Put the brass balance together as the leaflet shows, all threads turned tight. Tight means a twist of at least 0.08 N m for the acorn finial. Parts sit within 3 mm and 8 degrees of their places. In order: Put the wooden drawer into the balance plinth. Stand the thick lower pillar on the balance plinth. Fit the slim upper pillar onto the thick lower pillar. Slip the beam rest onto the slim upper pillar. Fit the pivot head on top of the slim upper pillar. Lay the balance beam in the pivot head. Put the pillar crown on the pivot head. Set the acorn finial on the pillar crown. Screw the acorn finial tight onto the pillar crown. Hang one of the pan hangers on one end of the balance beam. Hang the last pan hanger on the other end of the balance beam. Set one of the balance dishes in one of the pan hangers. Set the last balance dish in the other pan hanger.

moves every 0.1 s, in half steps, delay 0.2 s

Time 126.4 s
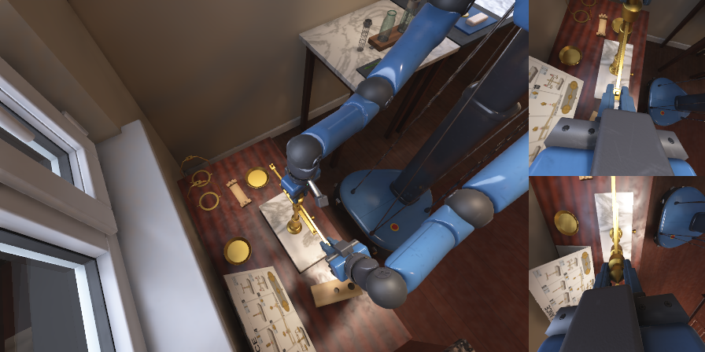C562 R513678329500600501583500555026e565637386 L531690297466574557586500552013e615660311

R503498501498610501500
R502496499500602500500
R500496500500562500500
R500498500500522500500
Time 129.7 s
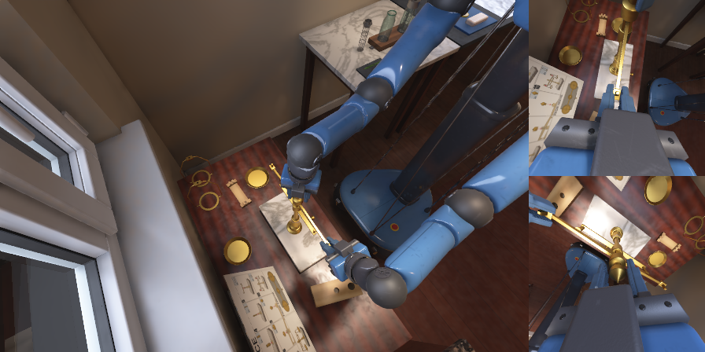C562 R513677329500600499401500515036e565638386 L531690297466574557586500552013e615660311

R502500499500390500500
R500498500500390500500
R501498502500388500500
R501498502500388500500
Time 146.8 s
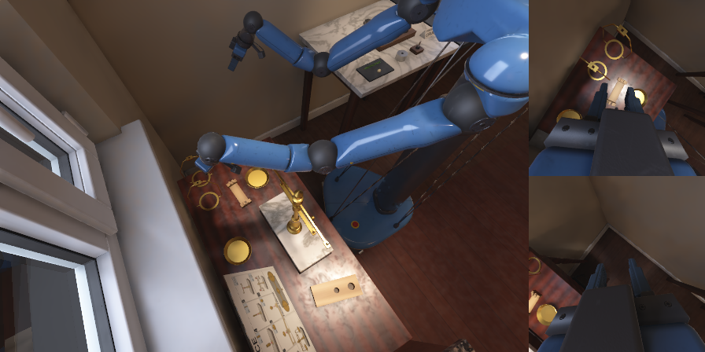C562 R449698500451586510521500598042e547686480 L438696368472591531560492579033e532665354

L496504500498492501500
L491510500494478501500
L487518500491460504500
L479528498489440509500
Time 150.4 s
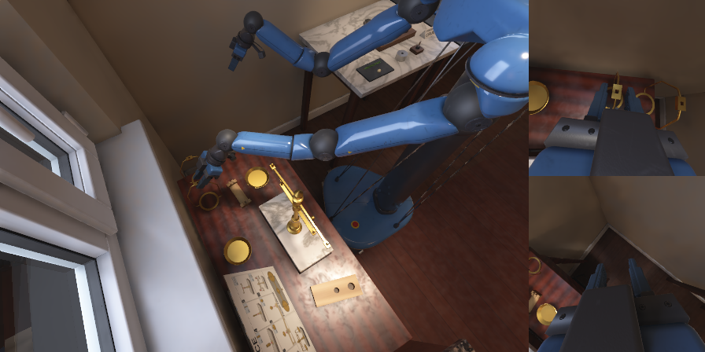C562 R449698500451586510521500598042e547686480 L421720363439574472458500591033e536671369

hold
hold
hold
R502500504 L500494500
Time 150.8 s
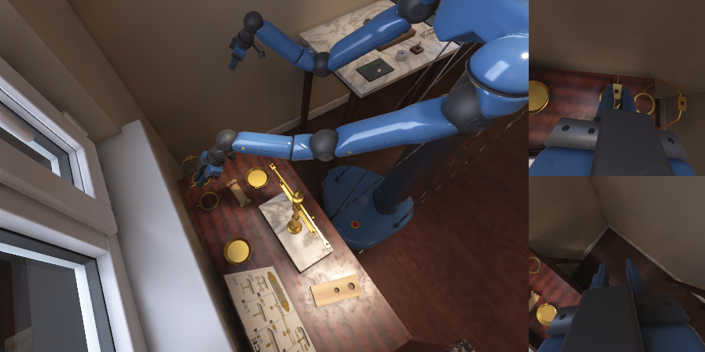C562 R449698500451586510521500598033e547686480 L421720363439574472458500591015e536671369

R502504523501502502500 L501476502
R500508548502502505500 L502454504500502500500
R501516579501504508500 L513432514500508500500
R501520598502506510500 L527416525500516500500
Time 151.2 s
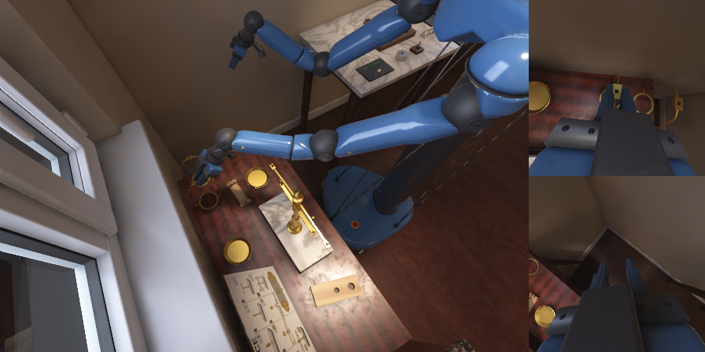C562 R449698504450586511521500598033e547686481 L421717363439574472458500591015e536671369

R501516585501506508500 L542404540500526500500
R502510556502502505500 L552398547499532503500
R501502526 L557398549499534503500
R501500506 L561400547500532500500
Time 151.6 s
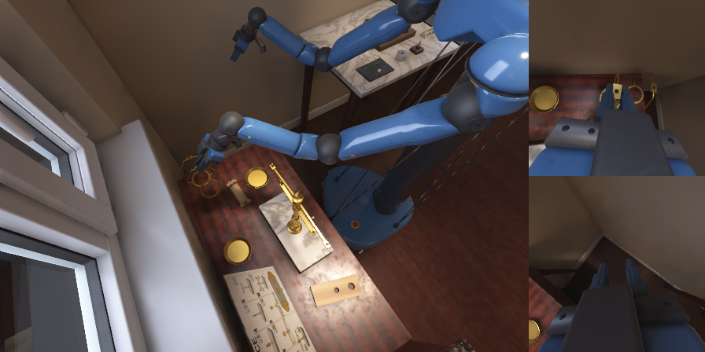C562 R449702522445583514525500597033e550687488 L428698370436574482473500596015e540677369

L559402543499530498500
R502500499500502500500 L556408541500528500500
L544428533500522500500
L530454522500514500500
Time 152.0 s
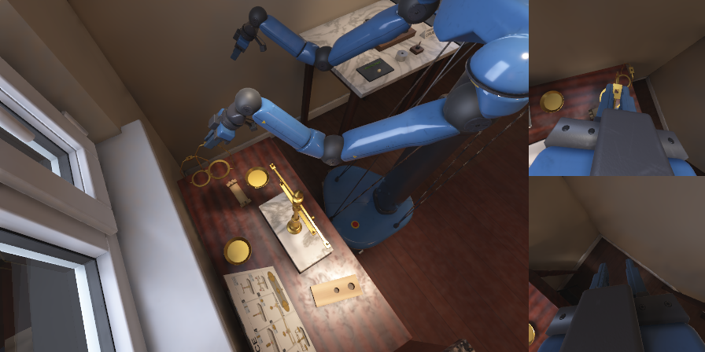C562 R449703524445582515525499597033e550686489 L441676380433574497496501600015e543681371

L516478510
L503494503500502500500
hold
hold
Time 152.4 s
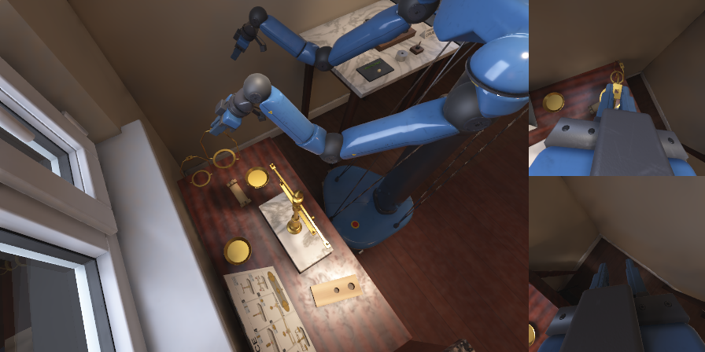C562 R449703524445582515526499597033e550687489 L447668384433574503505500600015e543680372

R500498500 L502498499 B500500501
B499501506
B497501516
B495502529
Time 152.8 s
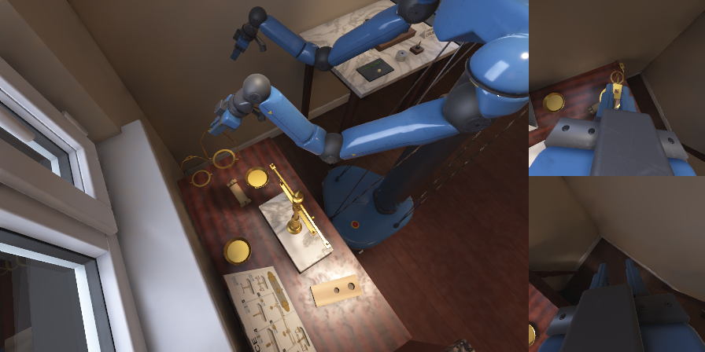C562 R449703524445582515525499597033e550687489 L447668384433574503505500600015e543679372

B494503540
B493503550
B491503558
B490504565
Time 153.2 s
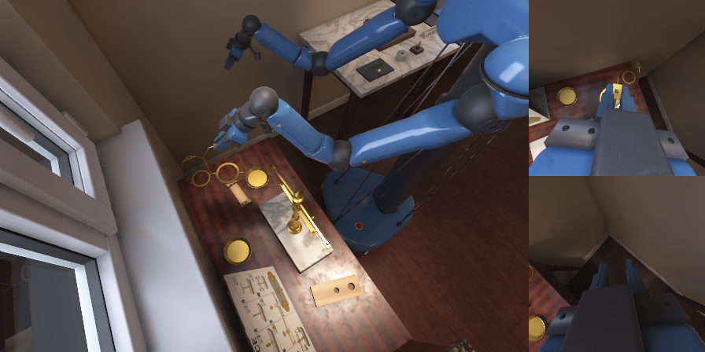C562 R441703504444582509515500599033e546686482 L453668365433574496495501600015e548679364

B489504570
B489504573
B488504575
B489505576
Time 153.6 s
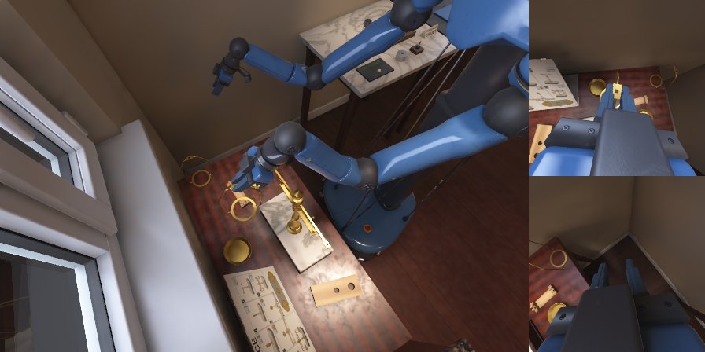C562 R431703462443582498495499600033e538686462 L471668328435574483475500597015e564679347

B489504573
B490504569
B490504563
B492503555
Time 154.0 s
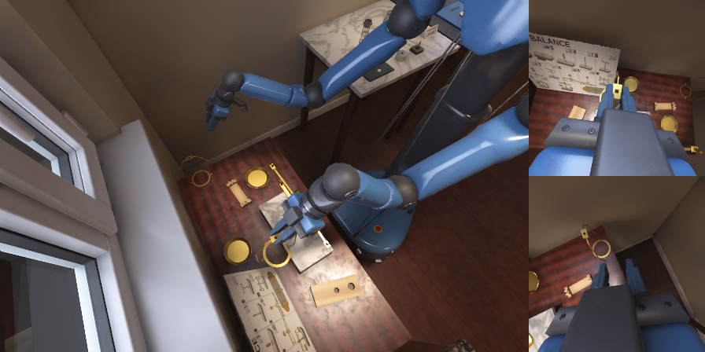C562 R430703413445582485472499596033e535686438 L500668291441574469453500588015e586679332

B493502546
B495502536
B496502525
B498501513
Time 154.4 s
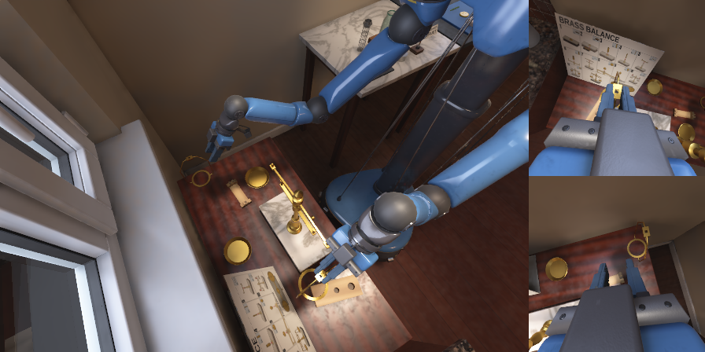C562 R437702379448582476457499590033e536686419 L525667271447574459440500580015e604679324

hold
hold
hold
hold
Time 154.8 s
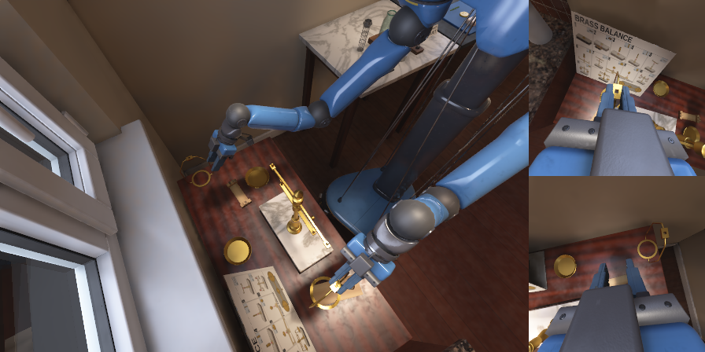C562 R439702372449582474454499589033e537686414 L531668267448574457437500578015e610679322

hold
hold
R487502515499500503500 L511512519500504500500
R468510532498502505500 L520526544500508500500
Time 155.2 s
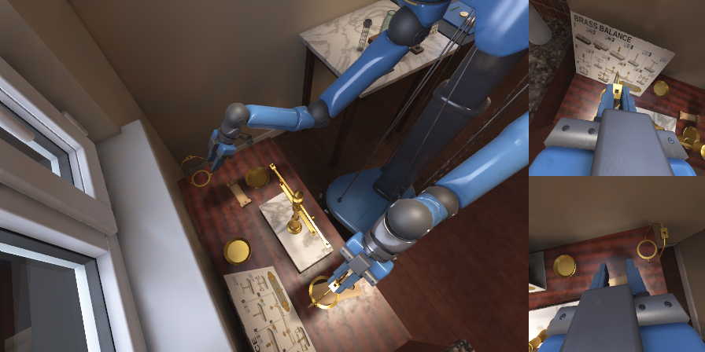C562 R438703372449582474454499589033e536686414 L530668267448574457437500578015e610679322

R446516551496504506500 L526540572500512500500
R431520566495504509500 L528548591500516500500
R426520573494504511500 L524542577500514500500
R429520570494504511500 L515528552500510500500
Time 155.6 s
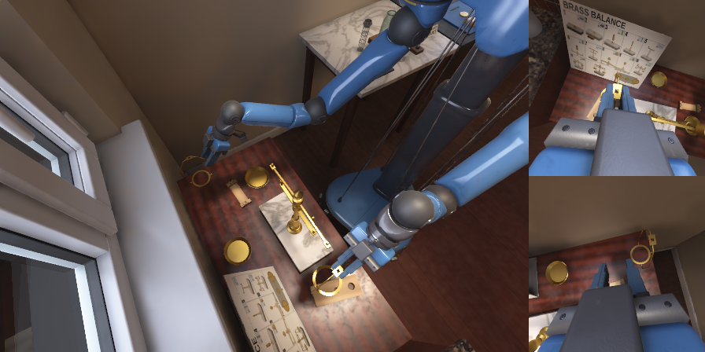C562 R429705380445580474456499590033e534685417 L535675278445574461443500582015e614687327

R445516554495504509500 L507514525
R465508534
R483502516499502503500 L500500500
R495498504 L502498499
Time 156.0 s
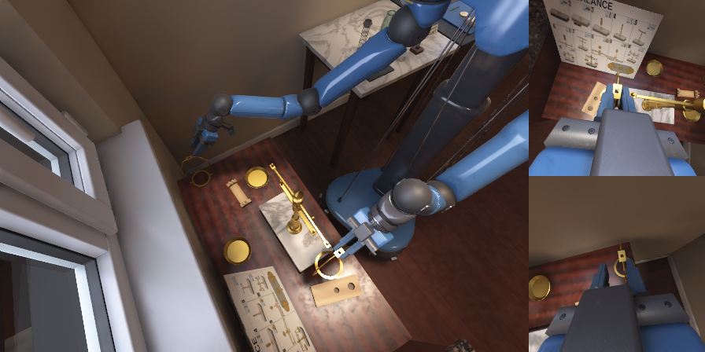C562 R417709393440575472458500591033e529682424 L538680288443574464448500585015e620694334

hold
hold
hold
R500500500
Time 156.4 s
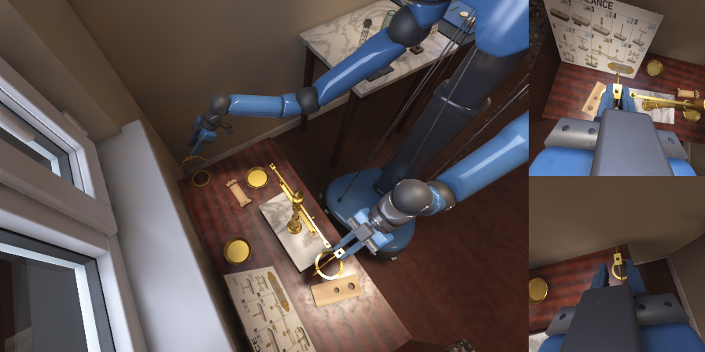C562 R415710395439574472459500591033e528681425 L538680288443574465448500585015e620694334

L498500501
L497500499
hold
hold
L501498502
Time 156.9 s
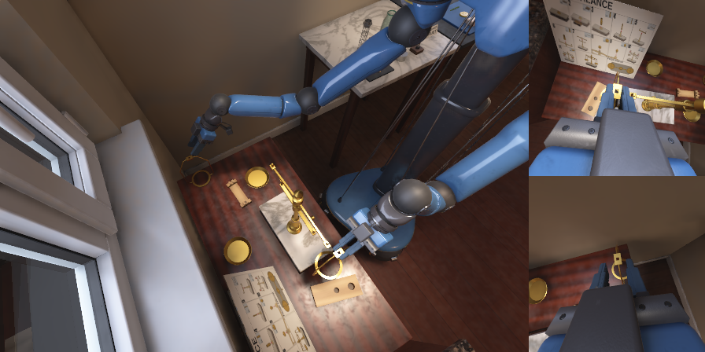C562 R415710395439574473459500591033e528681425 L537680288443574465448500585015e620694334

hold
R495506498
R487520495
R481532491
R480536489
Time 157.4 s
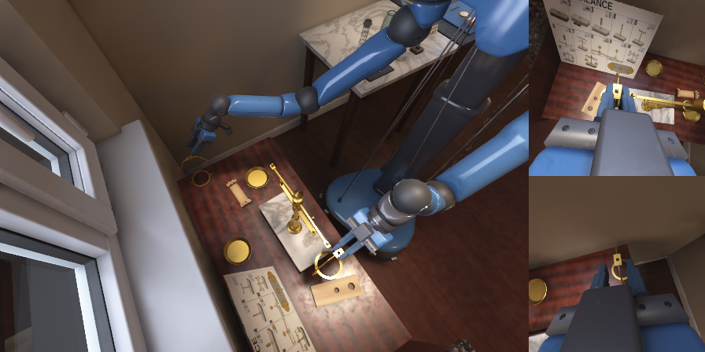C562 R414711395439574473459500591033e528680425 L537680288443574465448500585015e620694334

R481530491
R486524493
R491514495
hold
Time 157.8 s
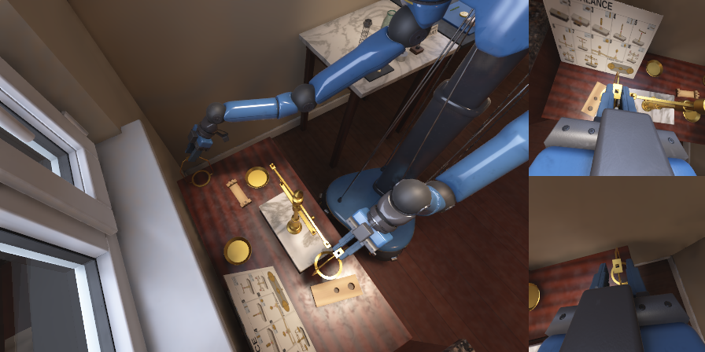C562 R409718393439574473459500591033e524675424 L537680288443574465448500585015e620694334

hold
hold
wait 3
R501500502
hold
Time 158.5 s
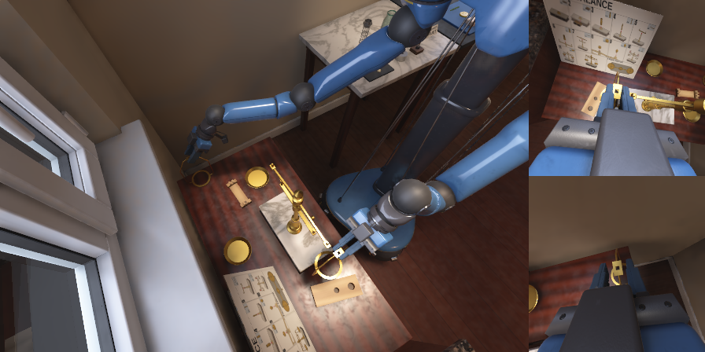C562 R408720392439574473459500591033e523674424 L537680288443574465448500585015e620694334

hold
hold
R500498500500500500467
hold
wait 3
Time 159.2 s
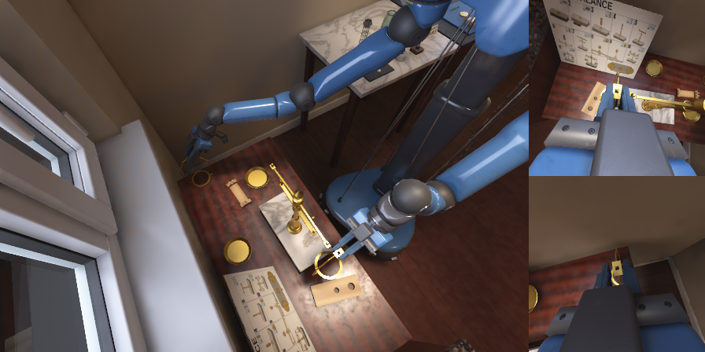C562 R408720392439574473459500591024e523673424 L537680288443574465448500585015e620694334

hold
R500488500 L495500509
R500468500 L487502524502502499500
R510452498 L482504537
R532446494500498500500 L479502540
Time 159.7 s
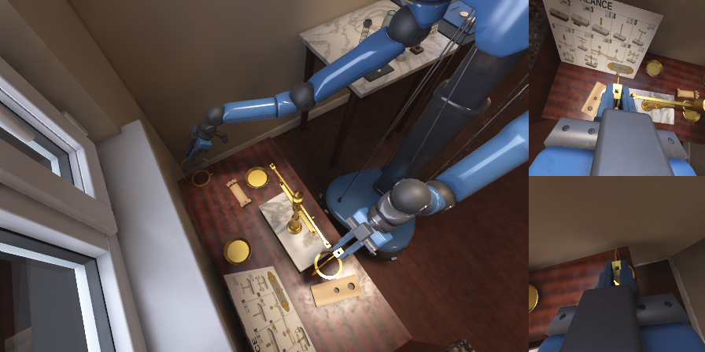C562 R408719392439574473459500591015e523673424 L537680289443574465448500585015e620694334

R558448487500496500500 L484502532
R582452482500496500500 L494500516501502502500
R601456476500496500500
R612456471500496500500
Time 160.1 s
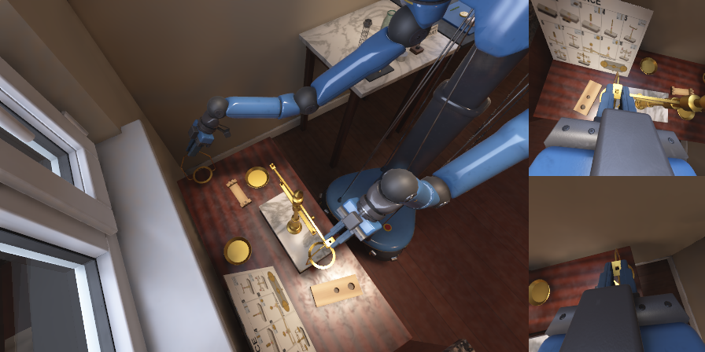C562 R415708391440574472458500591015e528680423 L532681297443575466448500586015e618694338

R615454472500494500500 L502498499
R615454472500494500500
R615456472500494500500
R614456475499494498500
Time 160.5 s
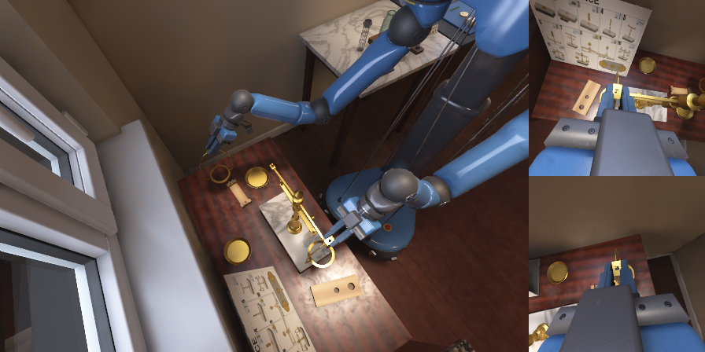C562 R435700386440574470455500589015e541693422 L532681297442574466449499586015e618694338

R613454473499496498500
R617454471500496500500
R615458467500494500500
R609462464500494500500
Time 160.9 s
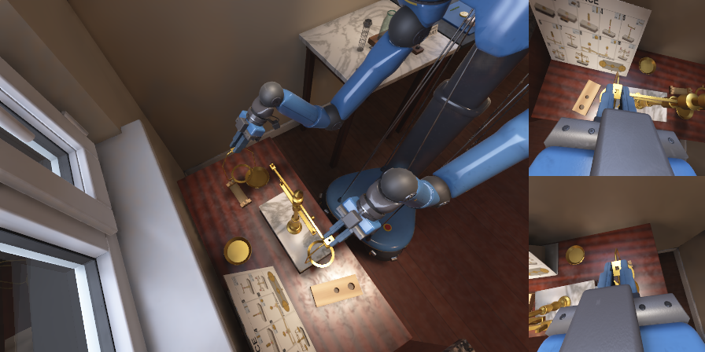C562 R464688380442574468452500588015e552699420 L532681297442574466449499586015e618694338

R590474457
R564490447499498498500
R541500446
R528504454
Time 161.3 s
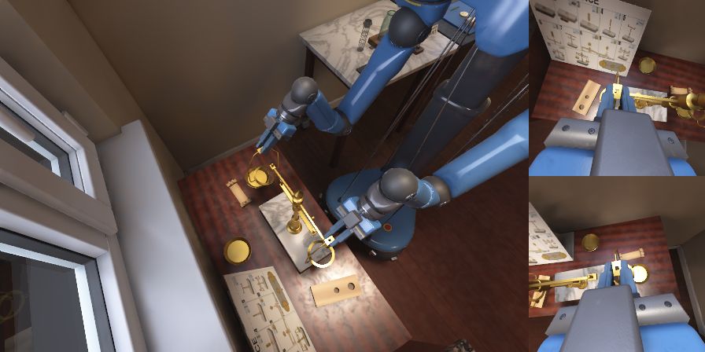C562 R487680372442574466449499586015e560702415 L533681297442574466449499586015e618694338

R519504469
R509500487
hold
hold
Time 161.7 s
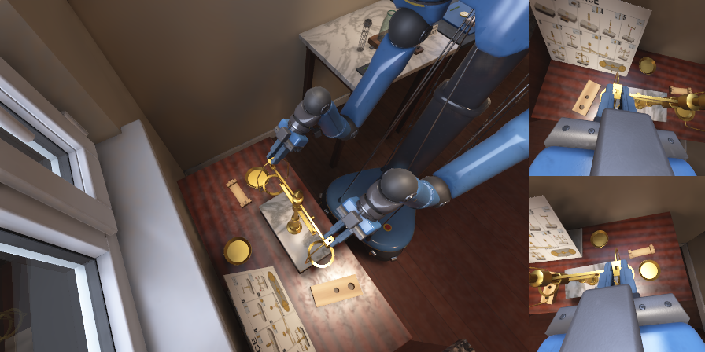C562 R494681362443575466449500586015e563703411 L532681297442574466449499586015e618694338

hold
R498500496 L499504498497498499500
R498504495499498503500 L497510497
R498510496 L497516499497498499500
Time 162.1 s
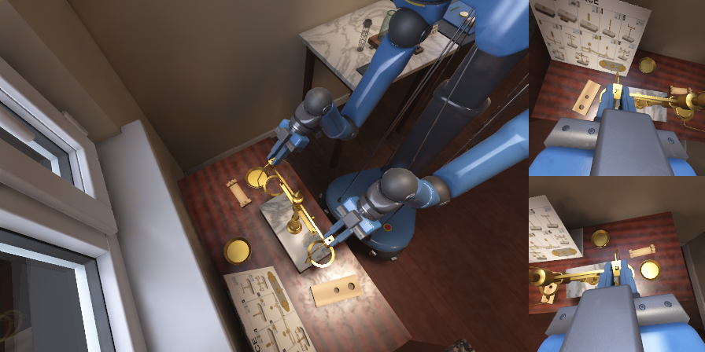C562 R494681362443575465448500586015e563703411 L532681297442574466449499586015e618694338

R500514500 L500516500
R501518502 L500518500
R501520502 L502520499
R497516499 L501516502
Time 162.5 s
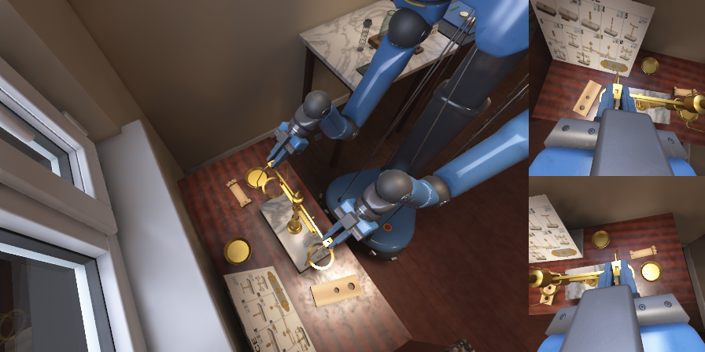C562 R493683361442574465448500585015e565704412 L532684296443574464448501585015e619695339

R497510499 L501506502
L501502502
hold
R497502499
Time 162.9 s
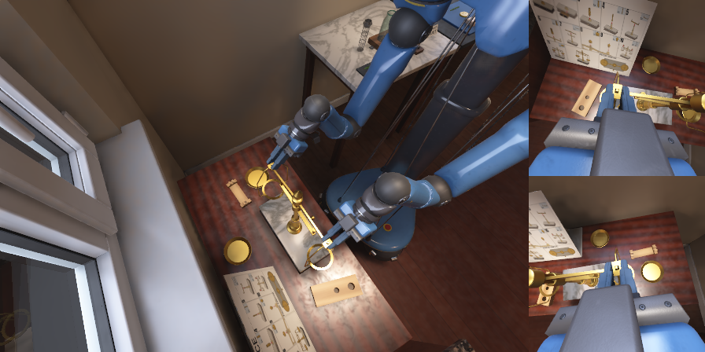C562 R493687361442574465448500585015e567705414 L532687296443574464448501585015e621696340

hold
hold
R499502498502500499516 L500504500502500499516
hold
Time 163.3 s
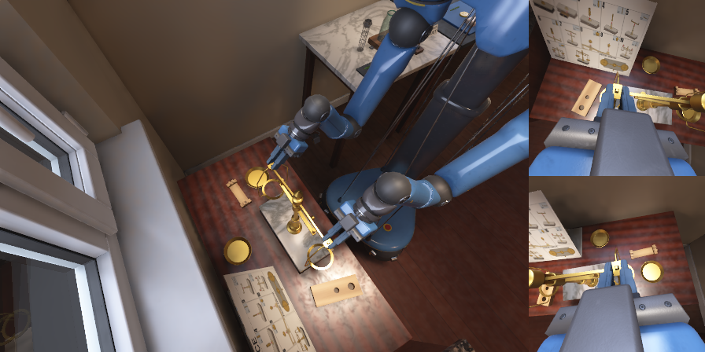C562 R493687361442574465448500585015e567705414 L532687297443574464448501585015e621696340

hold
hold
hold
hold
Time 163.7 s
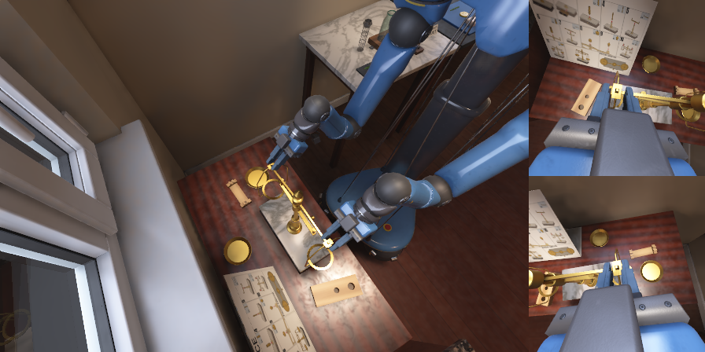C562 R493687361443574465448499585026e566705413 L532688297443574465448501585031e621697340

R503496503 L503494501
R510482507 L511478506
R517470512498502501500 L519466518
R517462523 L525470539505496502500
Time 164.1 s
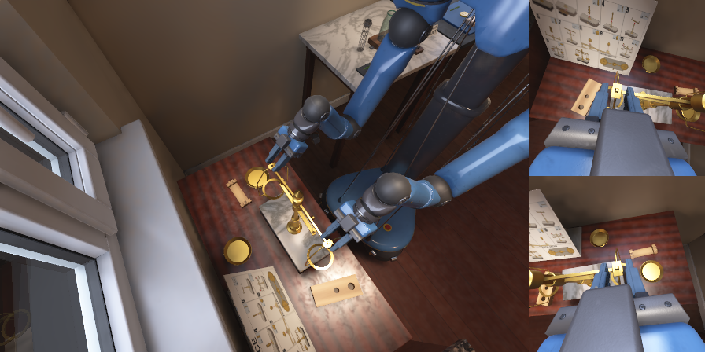C562 R493687361443574465448500585031e566705413 L532687297443575465448501585031e621696340

R507468539498506501500 L524488562511494506500
R477496556495512504500 L513522586518490510500
R453516574493516508500 L504552601522488510500
R444508589491516515500 L498564606526488510500
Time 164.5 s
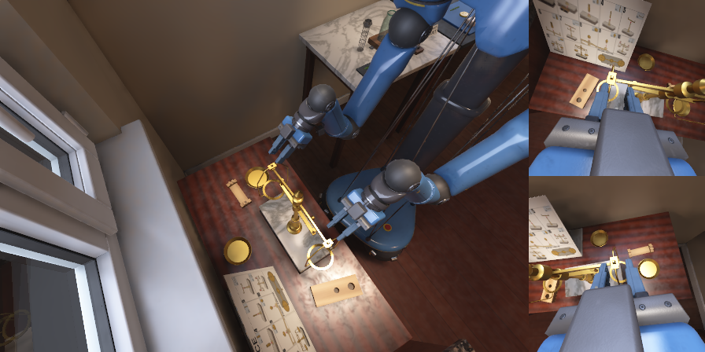C562 R496680364442574465449500586031e565704413 L537682303443575466446498584031e622697342

R447494597493516519500 L497566605526488510500
R455490595494516520500 L497564600524488509500
R464490585496516520500 L499558589521490508500
R475492562498512514500 L500542564518492505500
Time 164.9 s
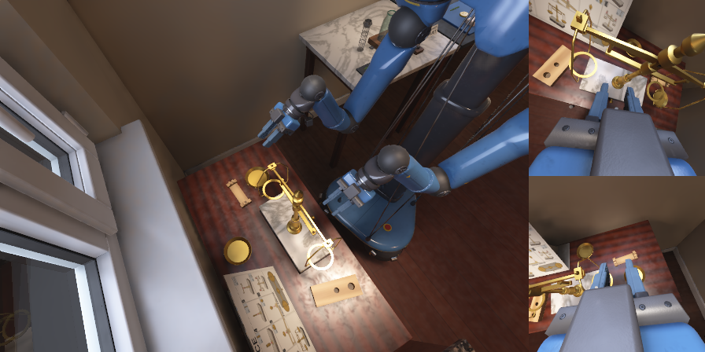C562 R486681382432567468459501591031e568707423 L537693325440575474440479577031e631704352

R484494538498506510500 L500526539512496503500
R492498517 L499512516505498502500
L499504503
R499500498500502500500
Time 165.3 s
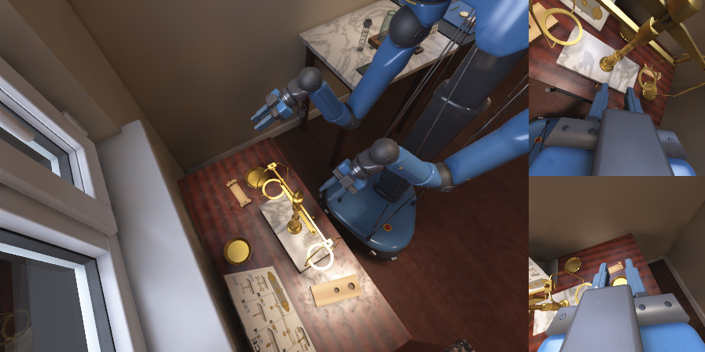C562 R479679399422556473468500595031e571709430 L537705343438576480436465568031e638707357

hold
R502498499
B500498500
B502488501
